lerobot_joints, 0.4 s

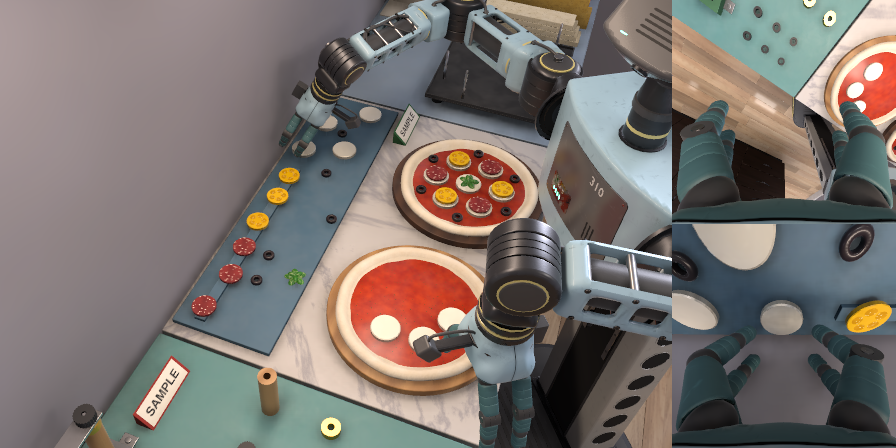R joints 90 81 -89 111 68 -80 -24, 497 -422 50, 35 -23 -91, 55 84 0, 57, tips 18 -36 131, 19 37 131, -19 36 131, -19 -36 131. L joints -10 135 28 96 -45 95 -66, 417 316 267, 0 0 -100, 0 -100 0, 112, tips 19 66 131, 19 -66 131, -19 -66 131, -19 66 131. Torso joints 617. Base. Camera 676 659 964, -16 -66 -73, -98 22 2
{"right_j1.pos": 90.2, "right_j2.pos": 80.8, "right_j3.pos": -89.2, "right_j4.pos": 111.5, "right_j5.pos": 67.8, "right_j6.pos": -80.1, "right_j7.pos": -24.2, "right_grip.pos": 51, "right_thumb_x.pos": 18.3, "right_thumb_y.pos": -36.3, "right_thumb_z.pos": 130.9, "right_index_x.pos": 18.6, "right_index_y.pos": 36.8, "right_index_z.pos": 131.2, "right_middle_x.pos": -18.6, "right_middle_y.pos": 36.1, "right_middle_z.pos": 130.7, "right_ring_x.pos": -18.6, "right_ring_y.pos": -36.3, "right_ring_z.pos": 130.7, "left_j1.pos": -10.4, "left_j2.pos": 135.0, "left_j3.pos": 27.7, "left_j4.pos": 96.0, "left_j5.pos": -44.5, "left_j6.pos": 95.1, "left_j7.pos": -66.2, "left_grip.pos": 100, "left_thumb_x.pos": 18.6, "left_thumb_y.pos": 66.1, "left_thumb_z.pos": 131.0, "left_index_x.pos": 18.6, "left_index_y.pos": -66.1, "left_index_z.pos": 131.0, "left_middle_x.pos": -18.6, "left_middle_y.pos": -66.1, "left_middle_z.pos": 131.0, "left_ring_x.pos": -18.6, "left_ring_y.pos": 66.1, "left_ring_z.pos": 131.0, "t1.pos": 617.1, "forward.pos": 0.0, "left.pos": 0.0, "turn_left.pos": 0.0}

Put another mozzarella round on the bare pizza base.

{"right_j1.pos": 89.4, "right_j2.pos": 81.1, "right_j3.pos": -89.5, "right_j4.pos": 110.9, "right_j5.pos": 67.0, "right_j6.pos": -78.8, "right_j7.pos": -23.9, "right_grip.pos": 51, "right_thumb_x.pos": 18.3, "right_thumb_y.pos": -37.2, "right_thumb_z.pos": 130.8, "right_index_x.pos": 18.6, "right_index_y.pos": 36.5, "right_index_z.pos": 131.1, "right_middle_x.pos": -18.6, "right_middle_y.pos": 36.1, "right_middle_z.pos": 130.7, "right_ring_x.pos": -18.6, "right_ring_y.pos": -36.2, "right_ring_z.pos": 130.8, "left_j1.pos": -10.4, "left_j2.pos": 135.0, "left_j3.pos": 27.7, "left_j4.pos": 96.1, "left_j5.pos": -44.5, "left_j6.pos": 95.1, "left_j7.pos": -66.2, "left_grip.pos": 100, "left_thumb_x.pos": 18.6, "left_thumb_y.pos": 66.1, "left_thumb_z.pos": 131.0, "left_index_x.pos": 18.6, "left_index_y.pos": -66.1, "left_index_z.pos": 131.0, "left_middle_x.pos": -18.6, "left_middle_y.pos": -66.1, "left_middle_z.pos": 131.0, "left_ring_x.pos": -18.6, "left_ring_y.pos": 66.1, "left_ring_z.pos": 131.0, "t1.pos": 617.1, "forward.pos": 0.0, "left.pos": 0.0, "turn_left.pos": 0.0}
